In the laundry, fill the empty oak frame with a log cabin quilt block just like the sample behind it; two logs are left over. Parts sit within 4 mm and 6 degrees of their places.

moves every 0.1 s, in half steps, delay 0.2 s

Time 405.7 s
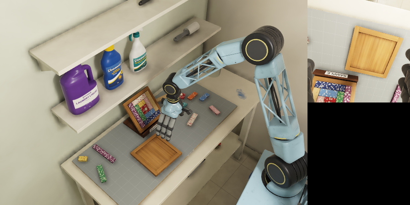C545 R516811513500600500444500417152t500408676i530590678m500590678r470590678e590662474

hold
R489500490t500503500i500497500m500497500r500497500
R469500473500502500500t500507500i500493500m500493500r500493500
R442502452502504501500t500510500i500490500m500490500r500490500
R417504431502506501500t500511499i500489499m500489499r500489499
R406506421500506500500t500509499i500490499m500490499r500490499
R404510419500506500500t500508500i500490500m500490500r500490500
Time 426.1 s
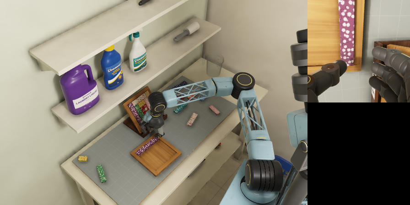C545 R491853538488599511432484572041t500467676i530531678m500531678r470532678e610783553

R585500595513504513500e621514484
R584500592512504514500e616518478
R583500594512504514500e614522473
R580502597511502512500e602526472
R575502600509502511500e591528471
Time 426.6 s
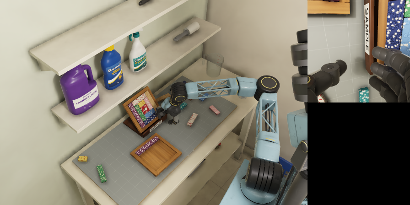C545 R515853567475594523438467571041t500466676i530531678m500531678r470532678e647788549

R567502606508504509500e571524475
R561500610506504506500e550522480
R549500615503504505500e526520490
R540500618501504503500e507516498
R528500622e487512506
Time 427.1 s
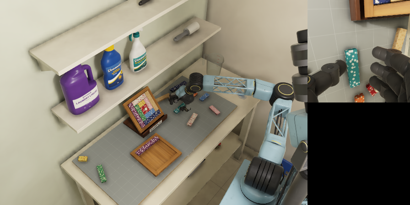C545 R531853593469591528443459571041t500466676i530531678m500531678r470532678e663793543

R517502623502504501500e470510514
R506508624e453516521
R496516623e442516523
R488522622502502501500e426518529
R482526614502504501500e421520525
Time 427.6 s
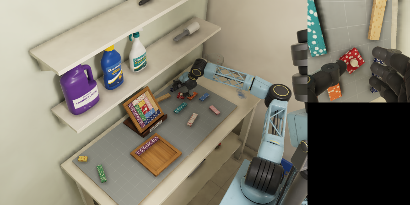C545 R536854626469591528445459572041t500466676i530531678m500531678r470532678e658798546

R481522591502504501500e429518524
R484516562
R490502530
R493502508
hold
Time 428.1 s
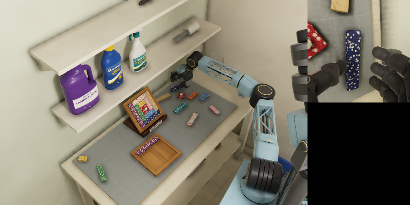C545 R533859651469591528446459574041t500466676i530531678m500531678r470532678e640802552

hold
hold
hold
hold
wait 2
R496506499492500491500
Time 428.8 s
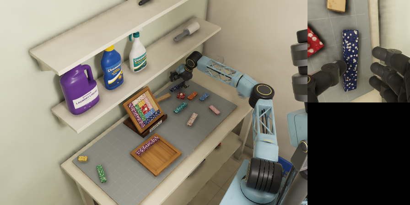C545 R532859651469590529447458573041t500466676i530531678m500531678r470532678e639802552

R492510499483500482500
R488512498480500479500
R490512497480502479500
R494514500480502479500
R493514502480500477500e394494502
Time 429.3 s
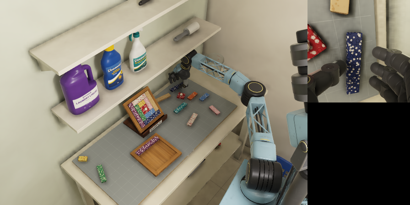C545 R531862650482597516442476578041t500466676i530531678m500531678r470532678e623798554

R496514501482500477500e388502502
R497514501481500479500t500501500i500499500m500499500r500498500
R498514499488500486500r500499500
R498514499t500506498i500497499m500497499r500497499
R502508501t500502500i500498500m500498500r500498500
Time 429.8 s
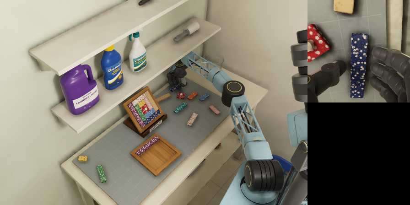C545 R530867650499600500440499580041t500467676i530531678m500531678r470531678e596798554

Rt500504500m500498500r500497500
Rt500499501i500500501m500500501r500500501
Rt500502500i500499500m500499500r500499500
Rt500500501r500499500
Rt500504500i500496500m500496500r500495500
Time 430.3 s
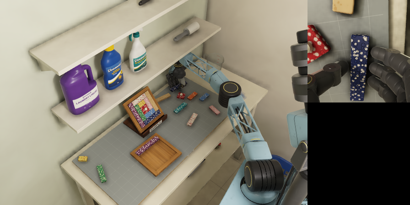C545 R531868650500600500440500580035t500470676i530529678m500529678r470529678e595799554

R500500500t500504500i500495500m500495500
Rt500505500r500495500
Rt500505500i500495500m500495500r500495500
Rt500505500i500495500m500495500r500495500
Rt500501500i500495500m500495500r500499500
Rt500503499i500499500m500499500r500499500
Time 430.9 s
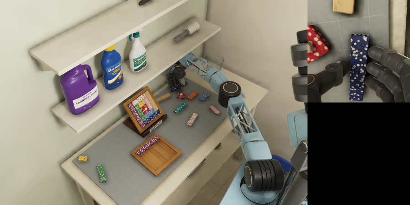C545 R531867650500600500440500580027t500473676i530524678m500523678r470523678e595799554

R500500500t500509497i500497499m500497499r500496499
R500490500t500515494i500495497m500495497r500493497
R498478499t500517494i500493497m500493497r500492497
R496476492503500503500i500492497m500492497r500491497
R492484480506500506500
R488492471510500509500
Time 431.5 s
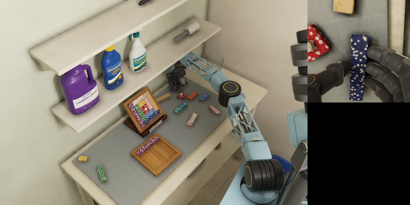C545 R531865650500600500440500580023t500475675i530522678m500522678r470522678e595797554

R483494463510500514500e594502501
R481496454512500516500e599510498
R481496448515500518500e600510496
R479496441517500520500e599508492
R480490433516500522500e599508488
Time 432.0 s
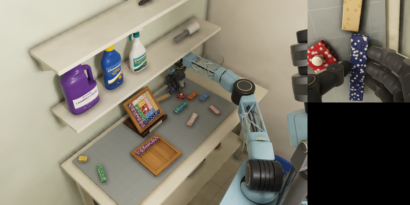C545 R527863642491599509441487579023t500475675i530522678m500522678r470522678e616796555

R483482423516500522500e598510483
R481474416518498523500e588506482
R481462408520488517500e580498480
R484448400522476509500e574484478
R485452390522466503500e557474480
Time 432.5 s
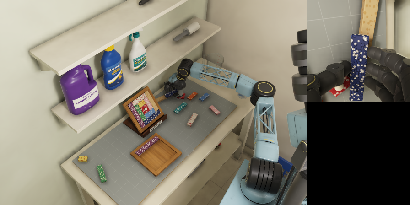C545 R521859624473593526445463575023t500475675i530522678m500522678r470521678e642798551

R485474382520462496500e541478484
R488490381518460489500e527478488
R490494379517458487500e520470490
R493496378516458484500e509466492
R493494378514460483500e502462494
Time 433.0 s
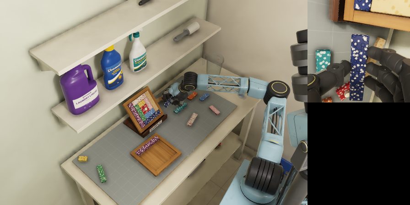C545 R517849591463586535425450543023t500475675i530522678m500522678r470521678e657790546

R491494377514460482500e492460498
R490492379512460481500e481458500
R486494380507458477500e463452505
R484498381503458472500e444446509
R477502383498458468500e426446514
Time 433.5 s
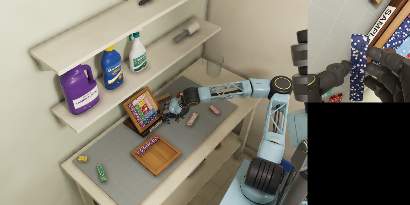C545 R515848558464587534409460505023t500475675i530522678m500522678r470521678e654779545

R473504386492458466500e407456516
R466506390486458464500e389470519
R458510394483456463500e376482519
R450512396481456467500e369496517
R441512395482456471500e364506513
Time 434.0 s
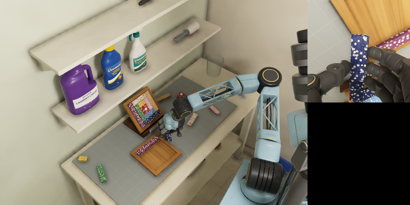C545 R510849530478595520405484473023t500475675i530522678m500522678r470521678e636770548

R435520401485456476500e363520508
R431532407487458483500e367528501
R442536427491468489500e395532500
R457532451495478496500e429528498
R476520476498488499500
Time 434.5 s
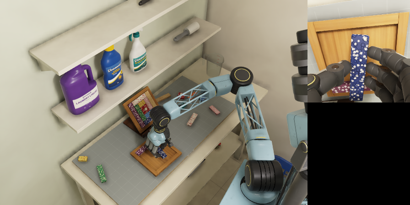C545 R496854502498600502422499438023t500475675i530522678m500522678r470521678e601772551

R492506491
hold
hold
R499500502
hold
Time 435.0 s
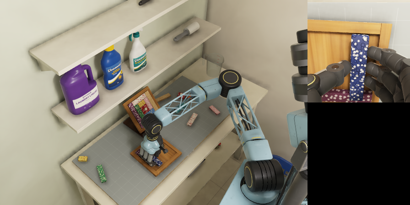C545 R490859495500600500429500430023t500475675i530522678m500522678r470521678e591775550

hold
R501500503
hold
hold
hold
R502504501501498503500
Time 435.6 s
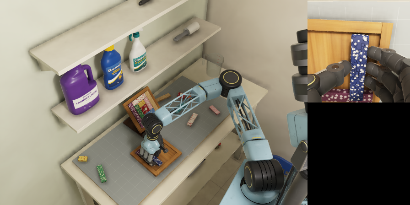C545 R490859496500600500428500430023t500475675i530522678m500522678r470521678e591775550

R504510501
R504514501
R502514501
R499510502
R497504503
R497506503e496510501
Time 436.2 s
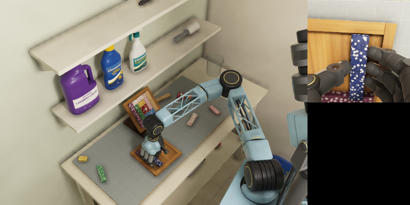C545 R490862496499600500429499430023t500475675i530522678m500522678r470521678e592776551

R497512501499500497500e495514503
R499512502e494510500
R500510500e499510502
R500506500e499508502
hold
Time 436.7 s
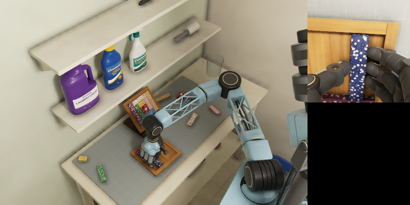C545 R490864496500600500429500429023t500475675i530522678m500522678r470521678e591778551

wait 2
Rt500507498i500496499m500496499r500495499
R500502500t500499500i500499500m500499500r500499500
Ri500501500m500501500r500501500
hold
Rt500499500i500502500m500501500r500502500
R499500502497500501500m500502500
R493494508491500510500t500497500i500504500m500503500r500504500
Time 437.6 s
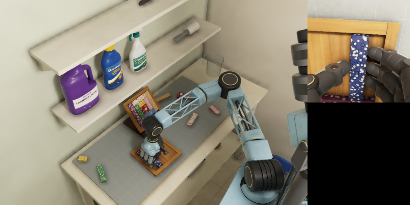C545 R490864496500600500429500429026t500473675i530523678m500523678r470523678e591779551

R485490514482502517500t500497500i500503500m500503500r500503500
R479492501485502514500i500502500r500502500
R474498483t500499500m500502500r500502500e487514500
R471500472e468504496
R478500476e473504498
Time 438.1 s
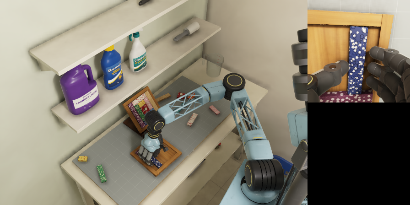C545 R486863497491599490429487431033t500470676i530527678m500526678r470526678e597784553

R488500486t500502500
R496500494
Rt500502500
R500500500499500502500
hold
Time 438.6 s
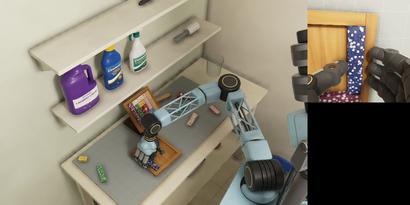C545 R482863493491599491429487431034t500469676i530527678m500527678r470527678e591784552

R500500500t500502500
R503500503
R506494506t500503499
R505478504
R504466501t500500499i500501500
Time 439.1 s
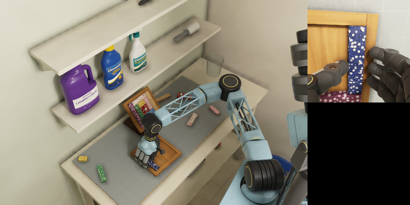C545 R483863494491599491429487431033t500471676i530527678m500527678r470527678e592784552

R502474501t500499500
Rt500498501
hold
hold
hold
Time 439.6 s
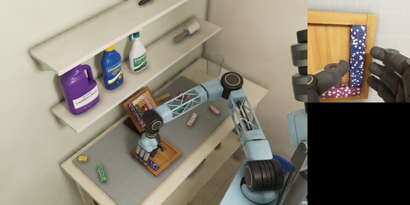C545 R484857494490599491429487431033t500471676i530528678m500528678r470527678e594781552

hold
Re497516501
Re498540506
Re498554508
Re496552505
Re495550503
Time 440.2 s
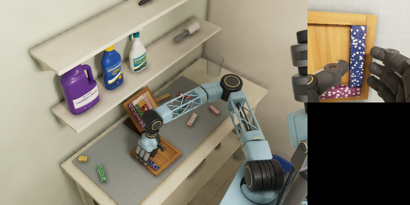C545 R483857494490599490429486431034t500470676i530528678m500527678r470527678e594785552

Re493552502
Re495552503
hold
hold
hold
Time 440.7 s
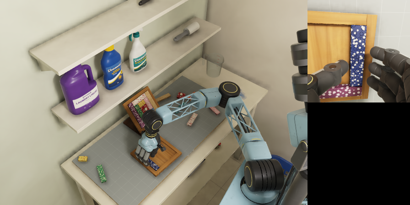C545 R484857494490599490429486431034t500470676i530528678m500528678r470527678e593799554

hold
R505488523502494501500t500497500i500503500m500503500r500504500
R512476548503486499500t500496500i500504500m500504500e527490502
R525474579505476497500e541494505
R537482602508468496500e557492506
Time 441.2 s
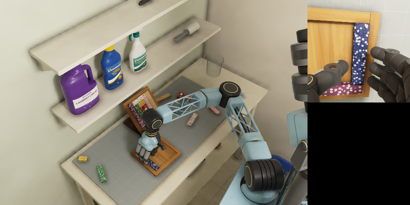C545 R484856497491599491431487428036t500469676i530529678m500529678r470529678e594799554

R548488612510466495500e566482504
R555500610511468493500e564490504
R558498607513468494500e569488501
R563498606515468499500e572486498
R567502606518468504500e590498495
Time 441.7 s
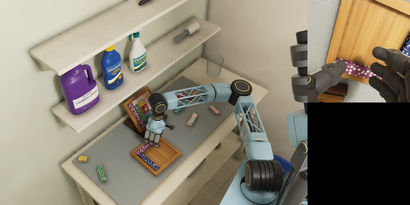C545 R497852528497600497457496410042t500466676i530532678m500531678r470531678e612796555

R565498605518468508500e599506492
R564502602521468513500e607516486
R561500604524468516500e607514480
R556500606528468517500e607518475
R549500610530468518500e599528473
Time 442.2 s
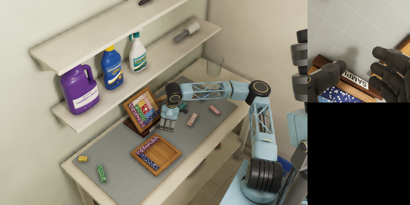C545 R513853553488599511483508402042t500466676i530532678m500531678r470531678e633797553

R537502613531466516500e586530473
R527502614531466514500
R511502617530468510500
R496500618526470504500e508522496
R475500618521470499500e476520509
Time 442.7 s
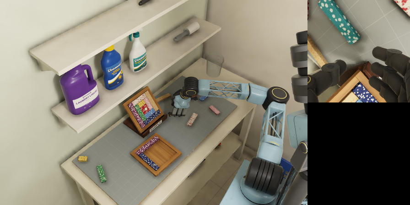C545 R523853584468590529511534406042t500466676i530532678m500531678r470531678e657803546

R456504616516472495500e445506520
R440510609515474492500e424496526
R431516598513478494500e416498526
R441522571510484495500e429506519
R456522545508490496500e443508513
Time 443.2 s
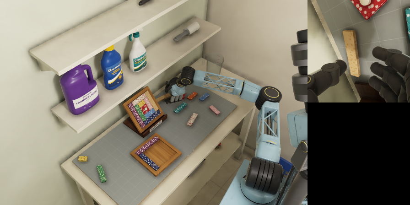C545 R513854615463587533536546419042t500466676i530532678m500531678r470531678e648805549

R476514522
hold
hold
hold
hold
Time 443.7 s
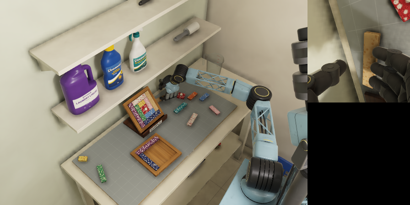C545 R506858624463586534542548423042t500466676i530532678m500531678r470531678e637806552

hold
R499500497
R497498497
hold
hold
hold
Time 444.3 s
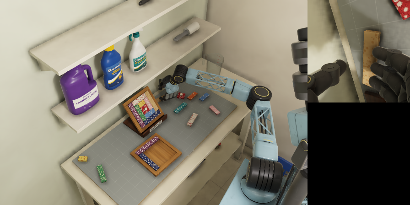C545 R505858624463586535542549423042t500466676i530532678m500531678r470531678e636806552

R498508499489498488500
R496514499480498479500
R492516498477498474500
R496514499477500474500e419482510
R496516499477500474500
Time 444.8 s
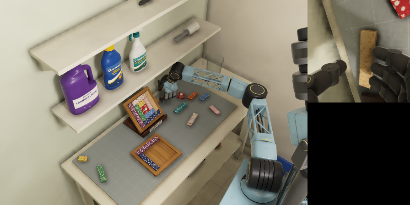C545 R505861623474594524548534419042t500466676i530532678m500531678r470531678e626801554

R496518501475500473500
R495516503475500473500
R495516503479500474500t500502500i500498500m500498500r500498500
R497518501487500483500t500503499i500499500m500499500r500499500e432504495
R500514500t500507498i500497499m500497499r500497499e475514498
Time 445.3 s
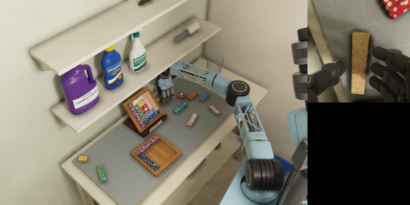C545 R505865623495600504553506415042t500466676i530532678m500531678r470531678e607798555

R503508499t500501500i500500501m500500501r500499500
Rt500504500i500498500m500498500r500498500
Rt500499501i500500501m500500501r500500501
R499500502i500499500m500499500
Rt500498500
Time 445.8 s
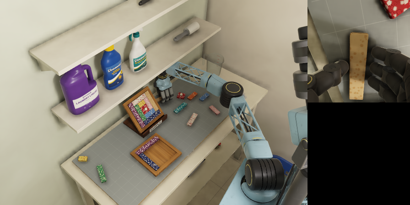C545 R505867623500600500553500415035t500471676i530530678m500529678r470529678e598800554

Rt500502500i500498500m500497500r500497500
R500502500t500505500i500494500m500494500r500494500
R499504502t500505500
Rt500505500i500494500m500494500r500493499
R499504502t500505500i500494500m500494500r500493499
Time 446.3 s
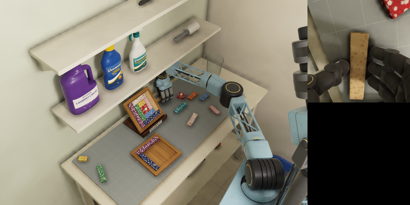C545 R504867623500600500553500415029t500473676i530526678m500525678r470529679e598800554

Rt500500499i500494500m500499500
Rt500499500i500499500r500498500
Rt500506498i500496498m500496498r500497499
R499500502t500513496i500494497m500493497r500495498
R500490500t500518494i500491497m500491497r500493497
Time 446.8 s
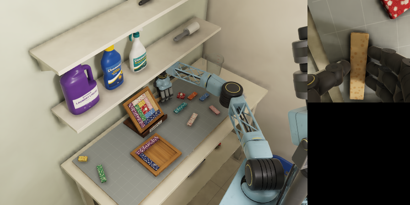C545 R504867623500600500553500415027t500473676i530523679m500524679r470524678e598800554

R501478498
R509474490503500503500
R519482481506500506500r500493498
R531492468511500512500e595510505
R539496458512498514500e615518501
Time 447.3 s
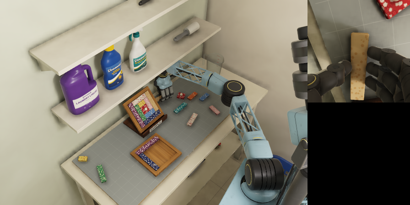C545 R506864622499600502553502415023t500476676i530522678m500522678r470523678e600797554

R544496449515500518500e630516493
R546490443517500520500e630510487
R548476436517500520500e631508479
R548460429516500522500e626504473
R549450419518498523500
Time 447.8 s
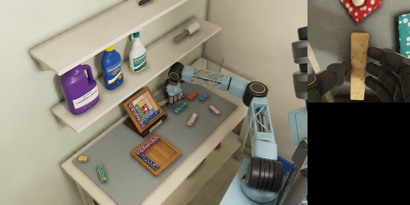C545 R516861609484597516551522417023t500476676i530522678m500522678r470523678e630800553

R550448409519498521500
R546460395517496518500
R541480385514494515500
R533496378508494509500
R522500373504494501500
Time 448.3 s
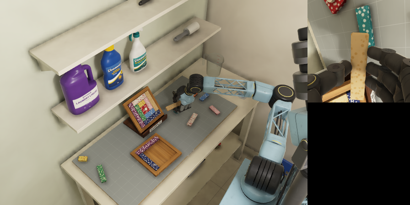C545 R528850585466588533546546424023t500476676i530522678m500522678r470523678e663798544

R507502372501492496500
R497502373501492496500
R484502373498492493500
R471502375495492490500
R460504384488492484500e406560552
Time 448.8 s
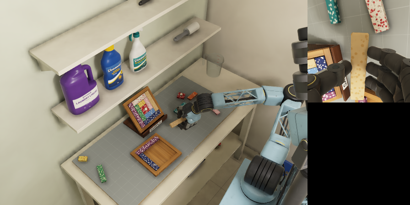C545 R532850551463586535550550429023t500476676i530522678m500522678r470523678e674791538

R455506397481492475500e380568560
R445510403472492468500e353522558
R436508410471492466500e340480545
R439510422471494466500e351478534
R434522430472494470500e352496524
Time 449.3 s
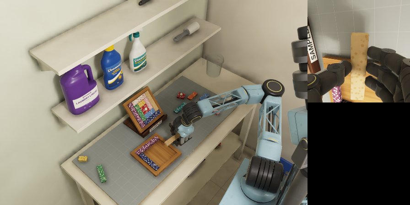C545 R520851520481597517564525427023t500476676i530522678m500522678r470523678e641791551

R434530437478492476500e367514514
R446530453486494485500
R464528469494496494500
R481512486
hold
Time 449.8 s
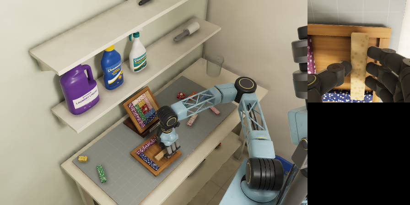C545 R507858506499600501570501428023t500476676i530522678m500522678r470523678e614792555

R500500500500500500500
R500500500
R500504500
R499512502502500501500e498512499
R497518501502502501500
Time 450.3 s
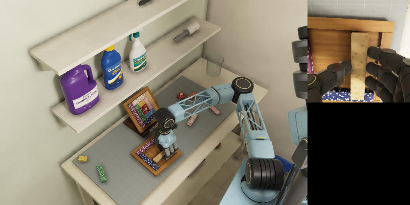C545 R505859505500600501570501429023t500476676i530522678m500522678r470523678e610792555

R496510499502502501500
R497502497
R499508497
R498514499497500501500
R500512500
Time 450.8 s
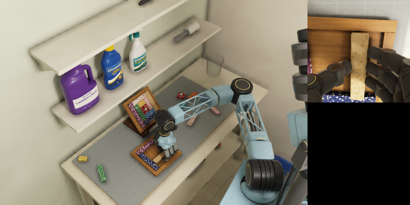C545 R505862505499600502570502428023t500476676i530522678m500522678r470523678e609794555

R500508500
hold
R500502500
hold
hold
